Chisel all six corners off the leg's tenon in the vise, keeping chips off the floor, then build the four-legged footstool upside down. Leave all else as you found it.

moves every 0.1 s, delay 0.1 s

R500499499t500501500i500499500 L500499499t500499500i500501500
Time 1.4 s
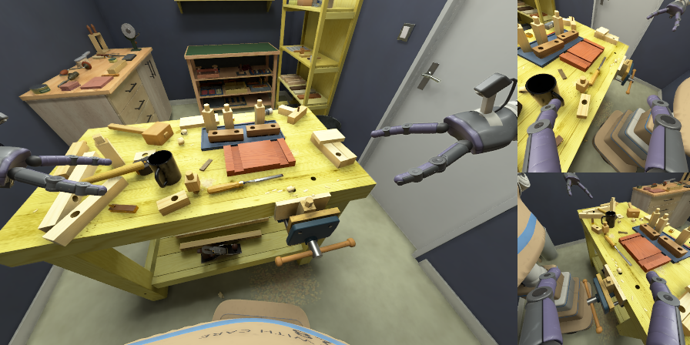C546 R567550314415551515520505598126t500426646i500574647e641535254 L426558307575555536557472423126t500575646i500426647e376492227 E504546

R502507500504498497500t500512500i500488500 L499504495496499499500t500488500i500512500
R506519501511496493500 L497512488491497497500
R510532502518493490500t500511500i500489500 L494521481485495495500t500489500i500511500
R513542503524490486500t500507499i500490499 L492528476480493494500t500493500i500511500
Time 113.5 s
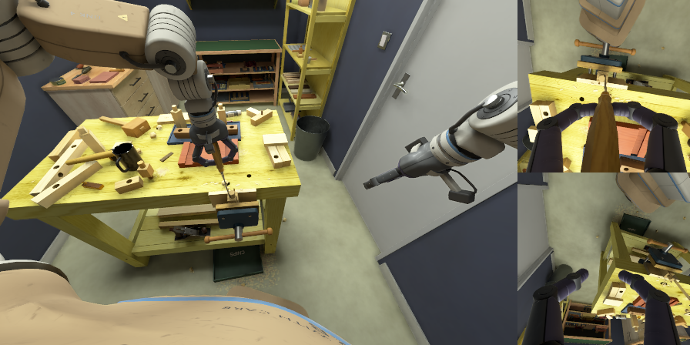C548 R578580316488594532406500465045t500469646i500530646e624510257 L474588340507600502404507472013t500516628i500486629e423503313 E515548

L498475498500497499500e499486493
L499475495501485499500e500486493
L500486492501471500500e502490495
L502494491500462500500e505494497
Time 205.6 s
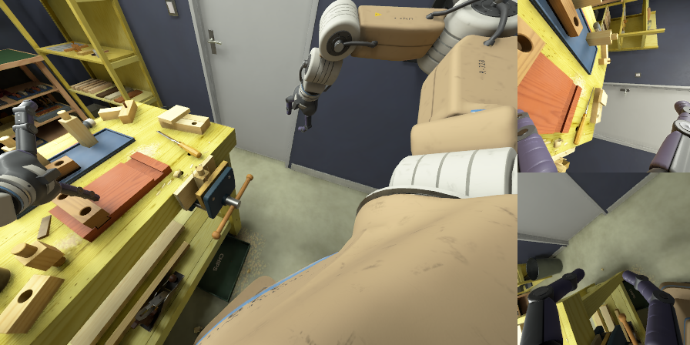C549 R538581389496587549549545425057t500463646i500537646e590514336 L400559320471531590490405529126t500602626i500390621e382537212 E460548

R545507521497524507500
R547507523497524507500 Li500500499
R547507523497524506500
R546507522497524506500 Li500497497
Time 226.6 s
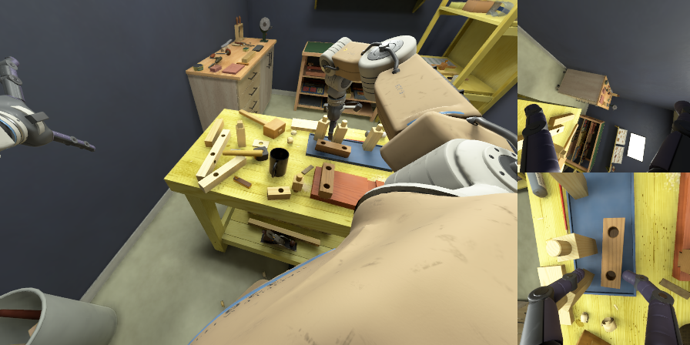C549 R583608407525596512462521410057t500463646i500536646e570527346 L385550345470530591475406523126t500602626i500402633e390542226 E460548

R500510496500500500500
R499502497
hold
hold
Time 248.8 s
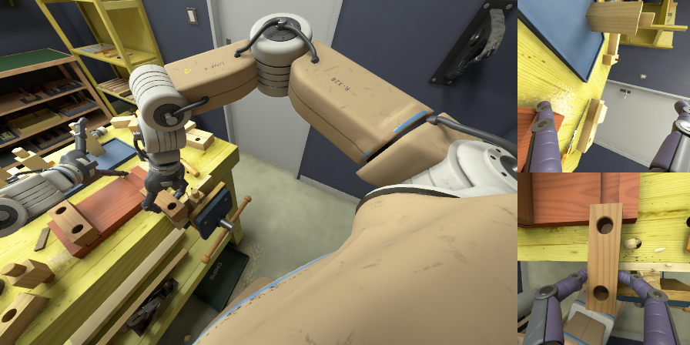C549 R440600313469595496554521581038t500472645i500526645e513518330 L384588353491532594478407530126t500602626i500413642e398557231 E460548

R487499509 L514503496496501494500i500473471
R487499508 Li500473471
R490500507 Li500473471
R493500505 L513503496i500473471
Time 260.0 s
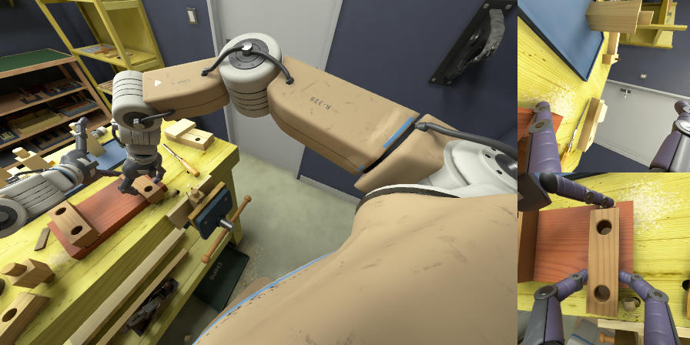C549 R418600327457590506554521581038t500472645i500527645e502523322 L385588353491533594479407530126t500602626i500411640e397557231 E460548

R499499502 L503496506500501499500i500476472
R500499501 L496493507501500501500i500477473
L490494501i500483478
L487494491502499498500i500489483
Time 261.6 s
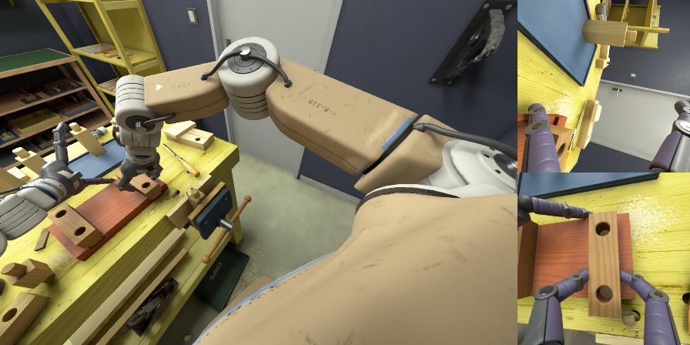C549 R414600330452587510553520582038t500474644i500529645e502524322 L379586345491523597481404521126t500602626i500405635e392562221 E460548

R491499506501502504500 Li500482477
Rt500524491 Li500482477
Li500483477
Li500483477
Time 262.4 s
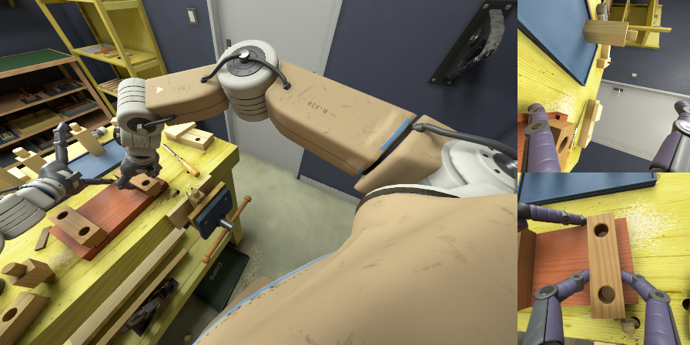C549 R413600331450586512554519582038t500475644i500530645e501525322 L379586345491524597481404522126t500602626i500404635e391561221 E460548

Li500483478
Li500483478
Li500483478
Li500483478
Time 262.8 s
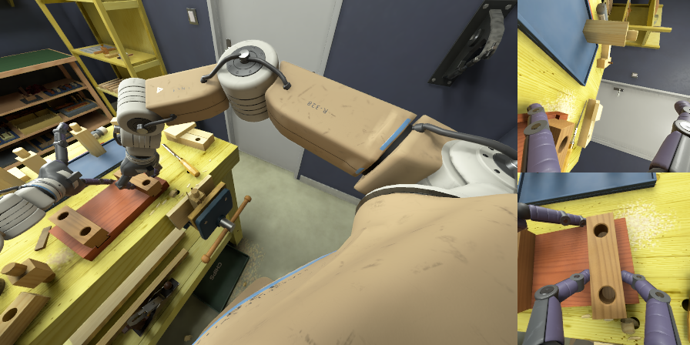C549 R413600332450586512554519582038t500476644i500531645e501525322 L380586345491524597481404522126t500602626i500404635e391561221 E460548

Li500483478
Li500484478
Li500484478
Li500484478
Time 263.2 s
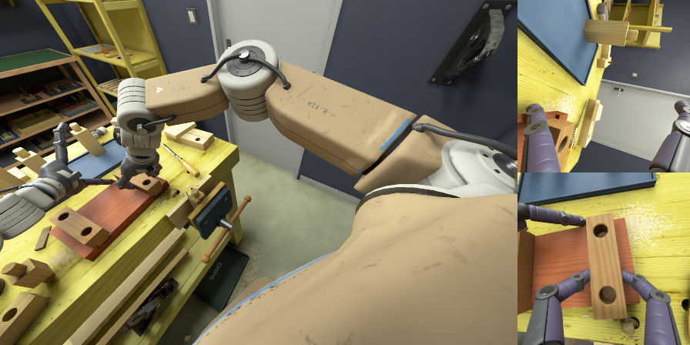C549 R413600332450586512554519582039t500476643i500531646e501525322 L380586345491524597480405522126t500602626i500403634e391561221 E460548

Li500484479
Li500484479
Li500484479
Li500484479
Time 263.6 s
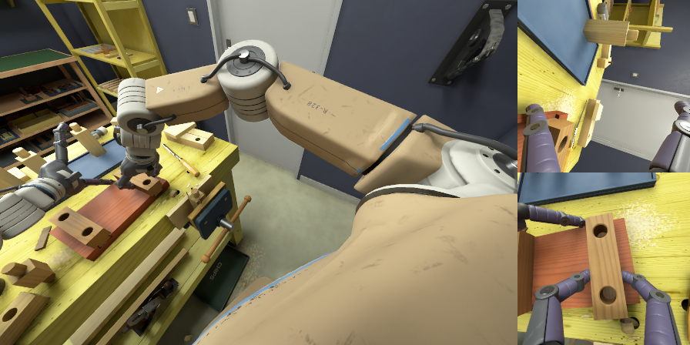C549 R413600332450586512554519582039t500476643i500531646e501525322 L380586345492525597480405523126t500602626i500403634e391561221 E460548

Li500485479
Li500485479
R492499502499501503500 Li500485479
R491499502499500503500 Li500485479
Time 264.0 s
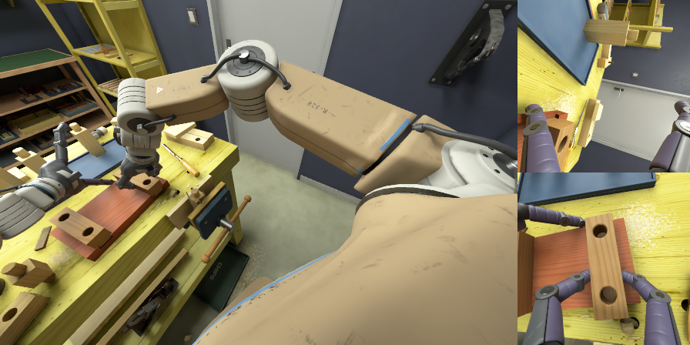C549 R413600332450586512553519582039t500476643i500532646e501525322 L380586345492525597480405523126t500602626i500402633e391561221 E460548

R490499503499499503500 L514506501i500485479
R489499503499499502500 Li500485479
R490499502 Li500485479
Li500485479
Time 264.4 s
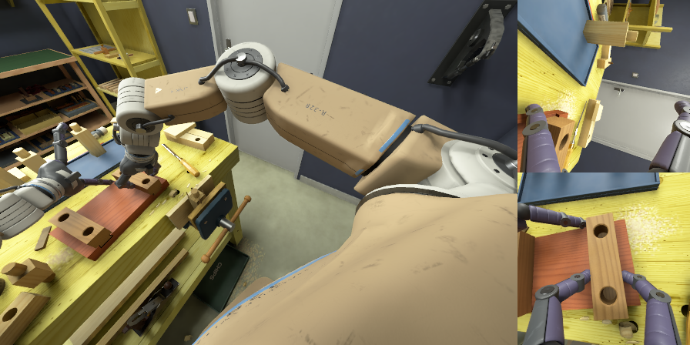C549 R412600332450586511551519584039t500477643i500532646e500525321 L379586345492525597481405523126t500602626i500402633e391561221 E460548

Li500485479
Li500485479
Li500485479
R492499501499500503500 Li500485479
R491499501 Li500485479
R491499501 Li500485479
R491499500 Li500485479
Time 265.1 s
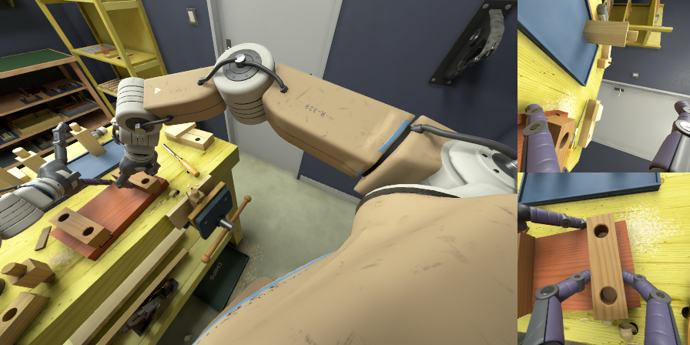C549 R411600333450586510551519584039t500477643i500532646e500525320 L379586345492525597481405523126t500602626i500402633e391561221 E460548

Li500485479
R492499500 Li500485479
Li500485479
Li500485479
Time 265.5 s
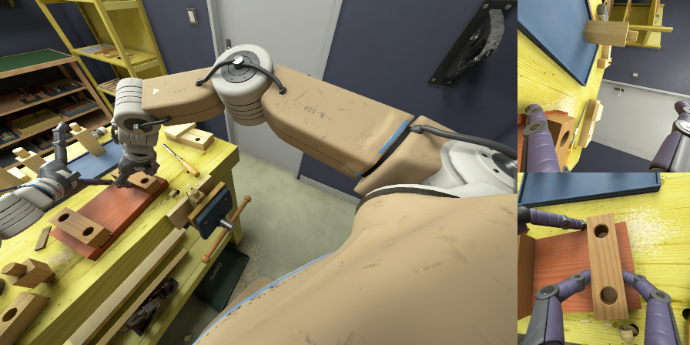C549 R411600333450586511551519584039t500477643i500532646e499526320 L379586345492525597481405523126t500602626i500402633e391561221 E460548

R494499500t500517494i500464488 L515505501i500485479
R498500502499501501500t500507498i500485497 L507502500502499496500i500485479
R502500503500500500500t500499500i500501500 L498498499504499499500i500485479
R503501503t500497500i500503500 L495494498503498499500i500487481
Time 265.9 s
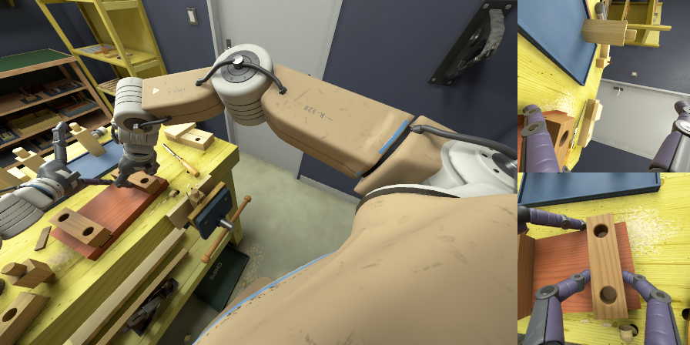C549 R411600333450586510551519584040t500476644i500532646e499525320 L379586345492523597482404521126t500602626i500399631e391561221 E460548

Rt500497500i500505500 L497488498i500489483
R503500501t500490501i500508500 L501476499i500493487
R505498499t500487502i500505501 L503465498i500500497
R514497495i500505501 L503458496500500500500i500504502
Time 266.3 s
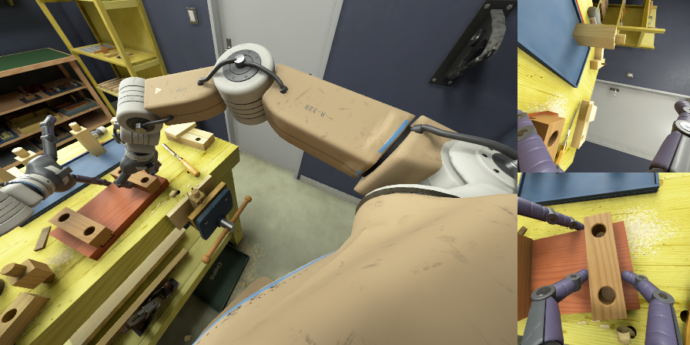C549 R412600333450586511551519584051t500468644i500536646e501525320 L378579344491521597481404519126t500602626i500389620e391559219 E460548

R526494489t500496501i500503501 L499453492i500507505
R539491484i500502501 L493452488i500506505
R546490478i500499500 L487455486i500503502
R537496470502497500500 L488464487
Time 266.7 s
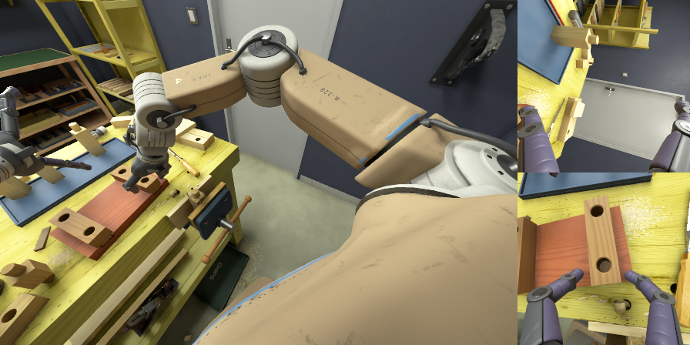C549 R423598328450586511551519584062t500461646i500540647e509521328 L375560340491521597481404519126t500602626i500399630e386550216 E460548

R524503462505495501500 L490472490
R503511457507492501500 L494485494
R488517458508491501500i500499500
R480519472506493501500 Li500496496
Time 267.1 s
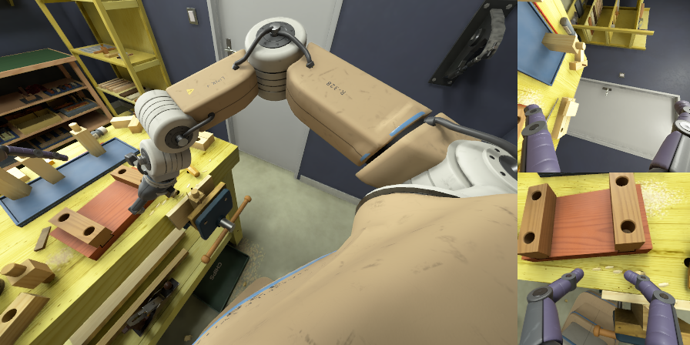C549 R429601313447584513543513589061t500462646i500539647e511519330 L371551337491521597481404519126t500602626i500401633e383544213 E460548

R479516489503497501500
R481510501
R484504504500502500500
R486501505501503500500
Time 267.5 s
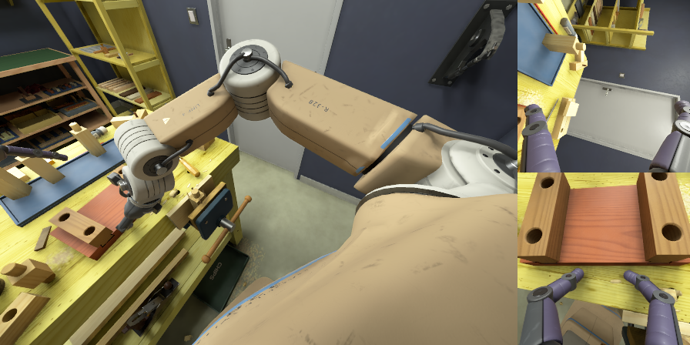C549 R420607309446583515539509592060t500462646i500538647e503524322 L371551337491521597481404519126t500602626i500402633e383544213 E460548

R487499505501503501500
R486499507500504501500
R486499507500504501500
R486498506500504500500
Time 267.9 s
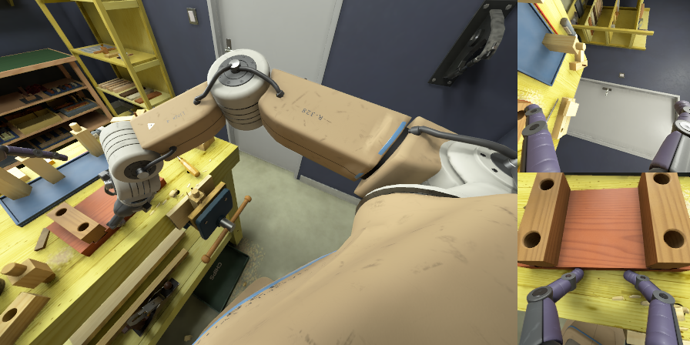C549 R414607311447583518544509590060t500461646i500538647e498526318 L371551337491521597481404519126t500602626i500402633e383544213 E460548

R486498505500504500500t500500501
R486498505500504501500
R488498505500504501500
R494496502
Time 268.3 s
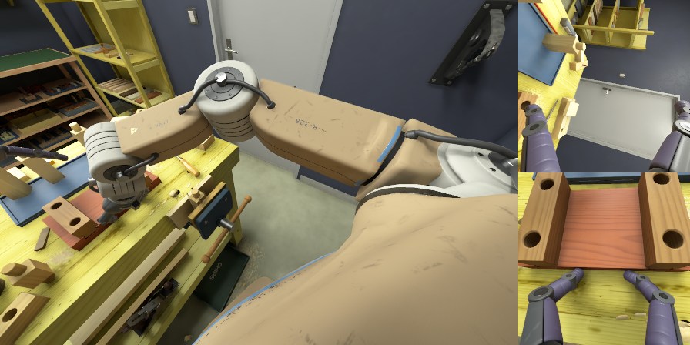C549 R408607313448583520548509587060t500461646i500538647e494529312 L371551337491521597481404519126t500602626i500402633e383544213 E460548

R502495498500502500500
R508494495
R510494494
R508496496t500500499
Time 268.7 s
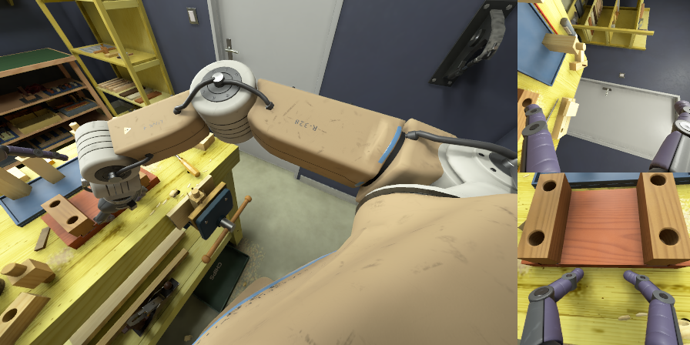C549 R408606312448583522550509586060t500461647i500538647e494528310 L372551337491521597481404519126t500602626i500402633e383544213 E460548

hold
hold
hold
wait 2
R503499500 L503498501
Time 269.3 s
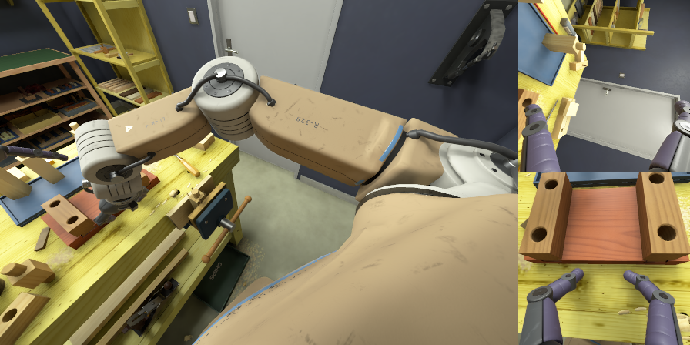C549 R409605312448583522550509586060t500461646i500538647e494527311 L372551337491521597481404519126t500602626i500402633e383544213 E460548

hold
L503498500
hold
hold
R502498500
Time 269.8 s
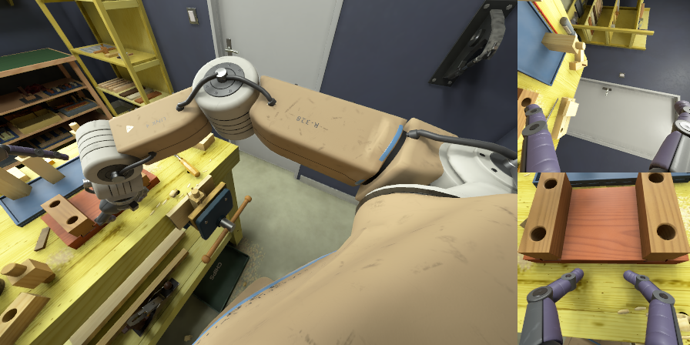C549 R409605312448583522550509586060t500461646i500538647e495527312 L372551337491521597481404519126t500602626i500402633e383544213 E460548

R502496500 L502496500
R502491500e499492497 L502491500e502494503
R502485500e499486497 L502485499e502488503
R502480500e499483497 L502480499e502483502
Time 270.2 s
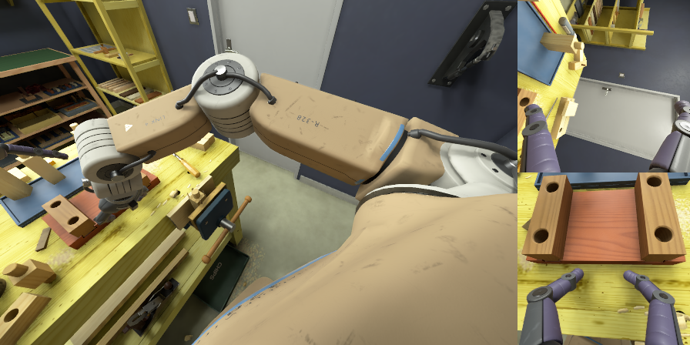C549 R409605312448583522550509586060t500461646i500538647e495527312 L372550338491521597481404519126t500602626i500402633e383544213 E460548

R503478499e499483498 L503477499e502482503
R502477499e499482498 L502476500e502481504
R502479500e499483498 L502479500e502482503
R502481500e499485498 L502482500e502483503
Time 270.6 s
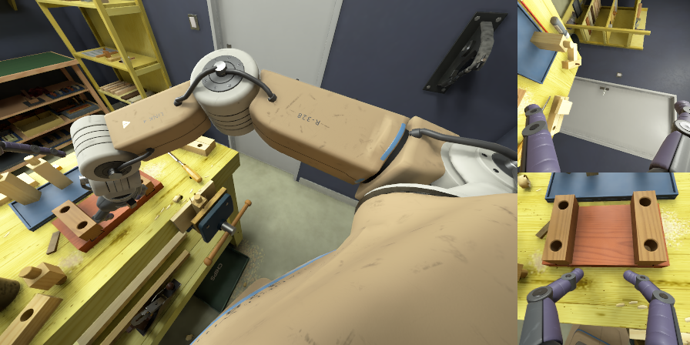C549 R409603312448583522550509586060t500461646i500538647e494526312 L371549338491521597481404519126t500602626i500402633e383544214 E460548

R502482500e499485498 L502482500e502484503
R502483500e499486498 L502483499e502485502
R502482499e499486498 L503483499e502484502
R502482499e499485498 L502481499e502483503
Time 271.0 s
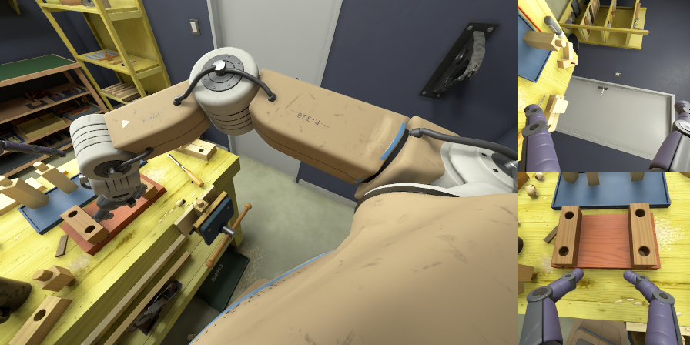C549 R409603313448583522550509586060t500461646i500538647e494526311 L371549338491521597481404519126t500602626i500402633e383544214 E460548

R502479500e499483498 L502478500e502481503
R502480500e499484498 L502480500e502482503
R502483500e499486498 L502482500e502484503
R502484499e499487498 L502484499e502485502
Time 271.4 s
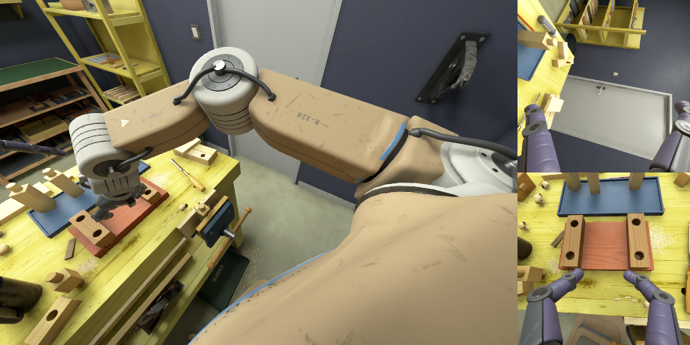C549 R408603313448583522550509586060t500461646i500538647e494526311 L371549338491521597481404519126t500602626i500402633e384544215 E460548

R502481499e499484498 L502481499e502483502
R503479500e499483498 L502479499e502480502
R503482500e499485499 L502481500e502483503
R502481500e499485498 L502480500e502483503
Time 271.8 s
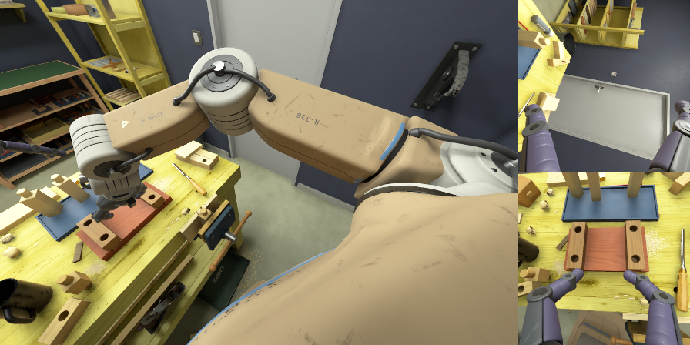C549 R409603313448583522550509586060t500461646i500538647e494526311 L371549338491521597481404519126t500602626i500402633e384544215 E460548

R502482500e498486498 L502482500e502484503
R502482499e499486498 L502482499e502484502
R502482500e499486498 L502482499e502484502
R502483500e499486498 L502483499e502485503
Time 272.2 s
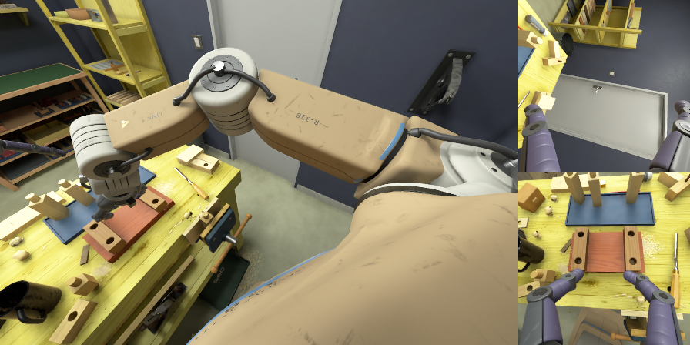C549 R408603313448583522550509586060t500461646i500538647e494526311 L371549339491521597481404519126t500602626i500402633e384544215 E460548

R503482500e499486499 L502482499e502484503
R503482499e499485498 L503482500e502482502
R502483499e498486498 L503483500e502484503
R502484499e498487498 L502484499e502485503
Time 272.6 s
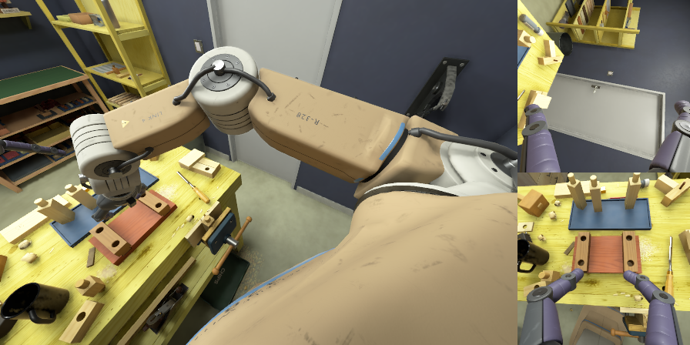C549 R409603313448583522550509586060t500461646i500538647e494525311 L371549339491521597481404519126t500602626i500402633e384544215 E460548

R502485500e498487498 L502484499e502485502
R502490500e498491498 L502490499e502489502
R502494500
hold
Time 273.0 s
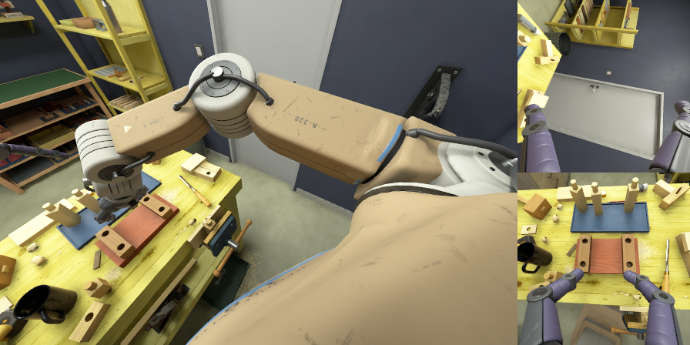C549 R408606313448583522550509586060t500461646i500538647e494527311 L371552339491521597481404519126t500602626i500402633e384546215 E460548

hold
hold
hold
R515499498500502500500t500507500i500493500
R529500499500503500500t500512500i500488500
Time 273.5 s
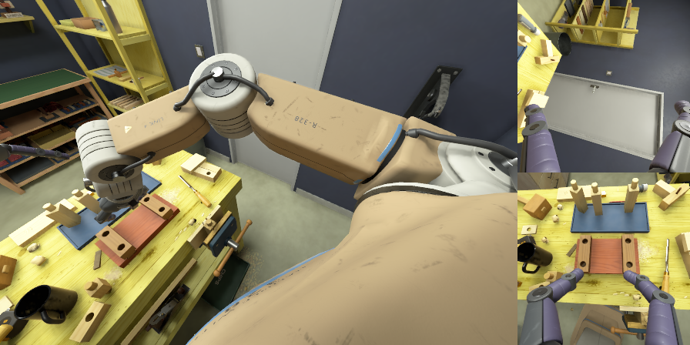C549 R408606313448583522550509586060t500461646i500538647e494526311 L371552339491521597481404519126t500602626i500402633e384546215 E460548

R540502508499505499500t500502500i500498500
R547505519497507498500t500507499i500488498
R550506525497509497500t500504500i500496500
R549506526497509497500t500510498i500486497
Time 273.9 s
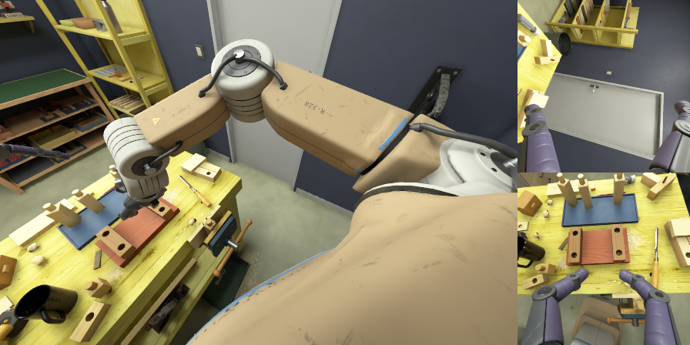C549 R423607317451584524557510582046t500468646i500531647e502524322 L371551339491521597481404519126t500602626i500402633e384546215 E460548

R549506526497509496500t500502501i500499501
R549506526496509496500t500507499i500489498
R548505526497509497500t500498501i500504501
R548505526497509497500i500504501
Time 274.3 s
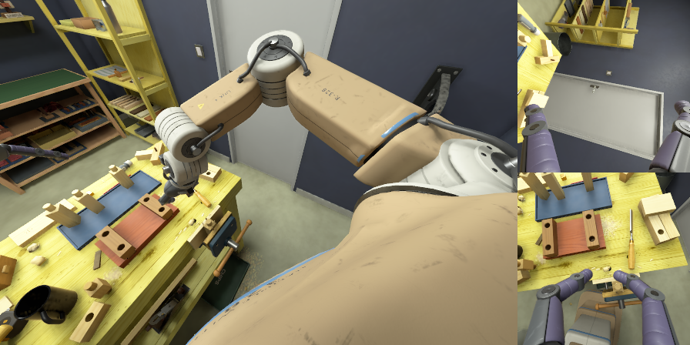C549 R444610328458587526567511573030t500475645i500522646e515523334 L371551338491521597481404519126t500602626i500402633e384546215 E460548

R549506527497509497500
R549506527497509497500 L504499499500500499500
R549506527497509497500 L513506496500500494500
R549506526497509496500e537500511 L524514493501501488500
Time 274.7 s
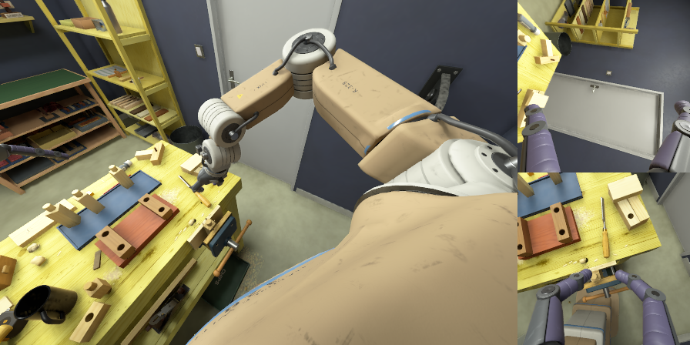C549 R464613339464589527577511563035t500474646i500525647e531524342 L371552338491521597480404519126t500602626i500402633e384546214 E460548

R549506526497509496500 L535523490501502483500
R547506525497509497500 L541528488501503479500
R547505526497509497500 L543530487501503477500
R548506526497509497500 L545532487501503477500
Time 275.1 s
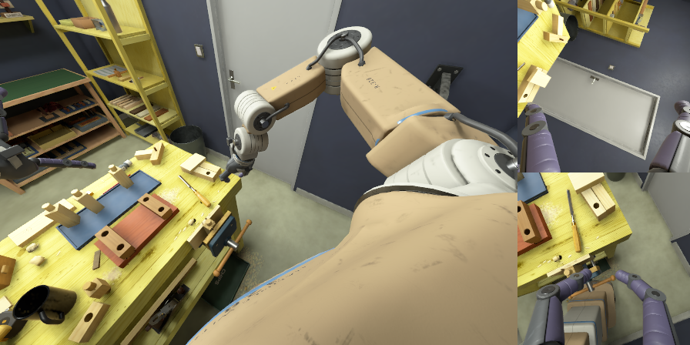C549 R484616351472592527585510552035t500474646i500526647e549524347 L384560335498521598459411519126t500602626i500402633e384554210 E460548

R546506526498508497500 L544531487501502477500
R547506526498509497500 L544531487501503477500
R546505525497509497500 L543531487502503477500
R547505525497509497500 L544532487502503477500
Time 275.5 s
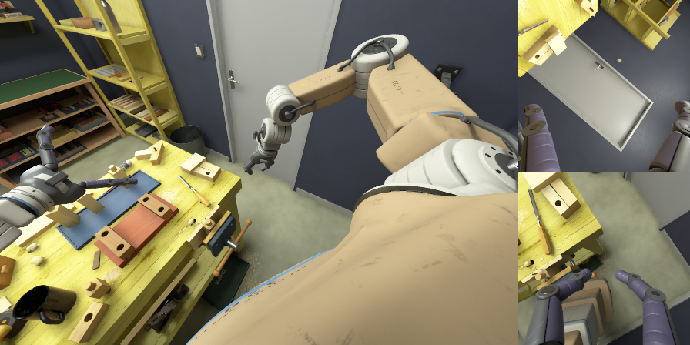C549 R504619363479594526591509540035t500474646i500526647e566527347 L403574330509519598431430519126t500602626i500402633e388569206 E460548

R547505526497509497500 L544532487501503477500
R548506526498509497500 L545532487501503477500
R548506526498509497500 L544532486501503477500
R546505525498509497500 L543530487502502477500
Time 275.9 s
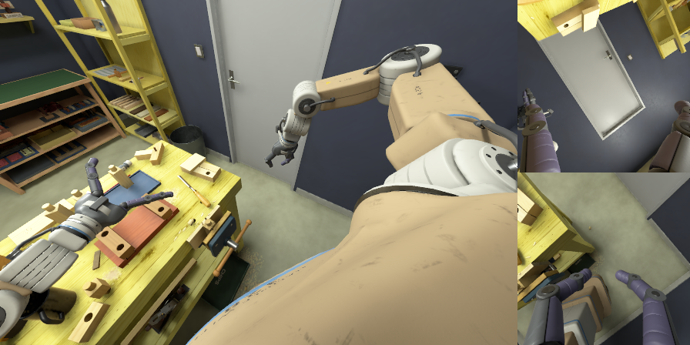C549 R525622374486596524596507527035t500474646i500526647e581530343 L422589325518513598412457522126t500602626i500402633e396583201 E460548

R546505525497509497500 L543532486502502477500
R546505525497509497500 L542531487501503478500
R547505525498509496500 L535525489501502482500
R545505524498508496500 L525517492501501487500
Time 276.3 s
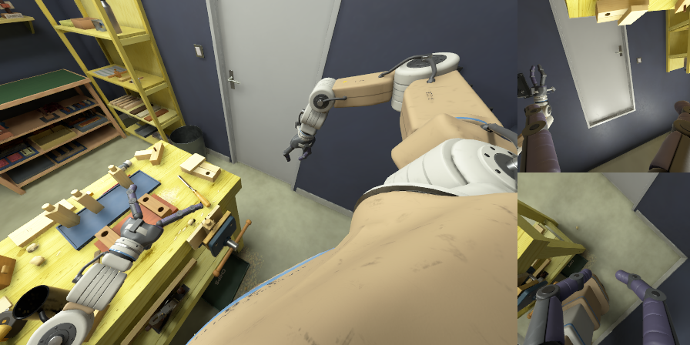C549 R545625386493598521599504514035t500474646i500526647e587532341 L441602320524504597404488524126t500602626i500402633e409596197 E460548

R536504519498507497500 L512509495500501493500
R525502514499505498500 L504502497
R513500507
R504498501
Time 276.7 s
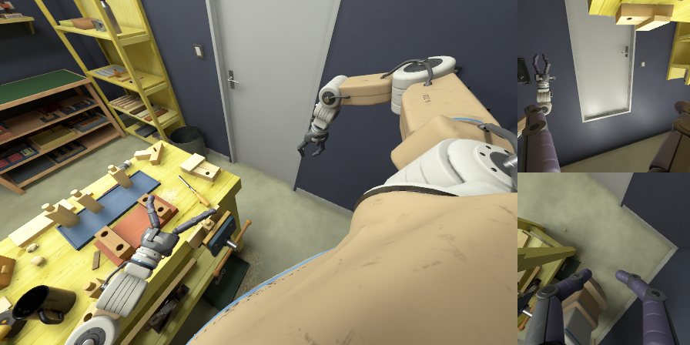C549 R560628395499598518600501504035t500474646i500526647e586534341 L447607318526500597403500526126t500602626i500402633e415599196 E460548

hold
hold
hold
hold
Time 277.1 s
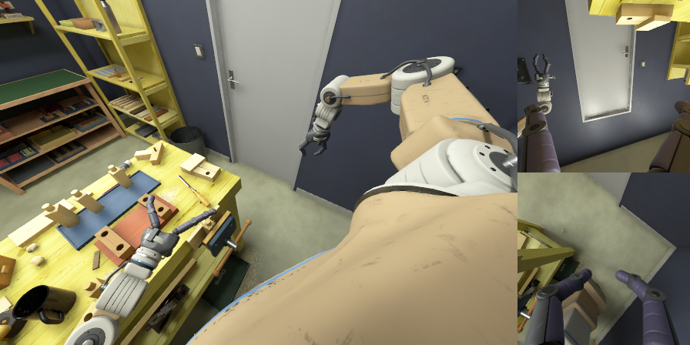C549 R562628396499598518600500504035t500474646i500526647e587534341 L447607318526500597403500526126t500602626i500402633e415599196 E460548

R499498498 L498499498
R498498497 L497499498
R498497497 L498499498
hold
hold
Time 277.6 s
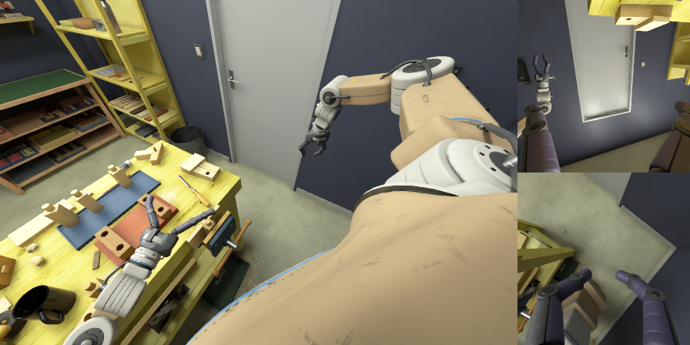C549 R561628395499598518600500504035t500474646i500526647e587534341 L447607318526500597403500526126t500602626i500402633e415599196 E460548

hold
Lt500499501i500497497
Lt500493507i500504502
Lt500483514i500513508
Lt500477517i500519511
Lt500479513i500516508
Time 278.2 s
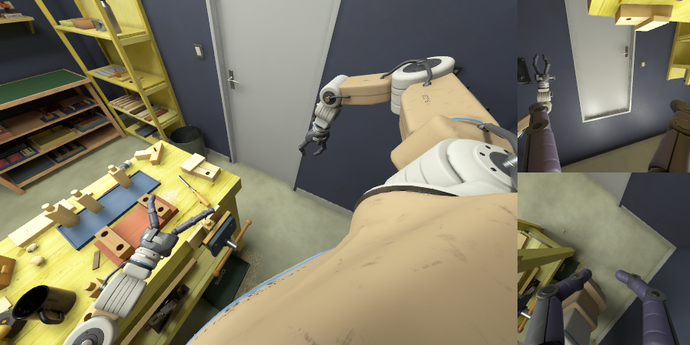C549 R561628395499598518600500504035t500474646i500526647e587534341 L447607318526500597403500526126t500595633i500408638e415599196 E460548

Li500510503
Li500503500
hold
hold
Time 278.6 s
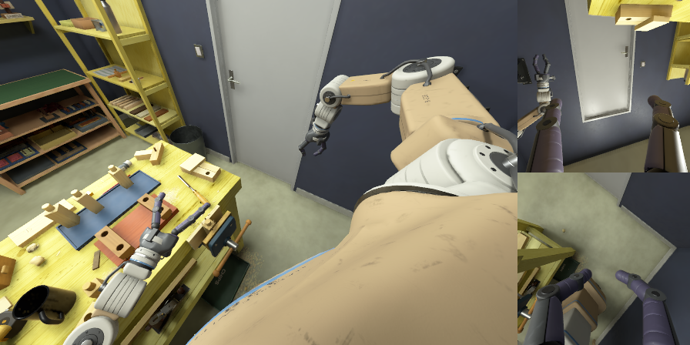C549 R561628395499598518600500504035t500474646i500526647e587534341 L447607318526500597403500526126t500575646i500427648e415599196 E460548

B500500503
B499502510
B498504521
B497505533
